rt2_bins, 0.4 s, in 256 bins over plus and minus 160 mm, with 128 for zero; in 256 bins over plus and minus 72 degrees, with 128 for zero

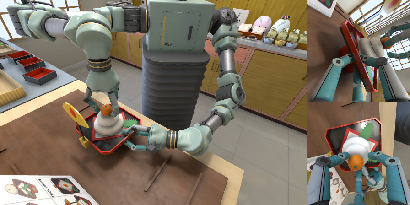R 414 -289 165, 1 0 -100, -11 99 0, 53, tips 0 -35 147, 30 17 146, -30 17 147. L 463 -233 78, -27 -96 -12, -3 -12 99, 1, tips 0 8 144, 7 -7 147, -2 -8 145. Base. Camera 816 -183 515, -77 10 -63, 8 100 5

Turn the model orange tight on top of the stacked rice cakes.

0 132 125 128 128 128 128 156 128 128 128 128 128 128 128 128 128 127 128 128 128 128 129 186 128 128 128 128 128 128 128 128 128 128 128 128
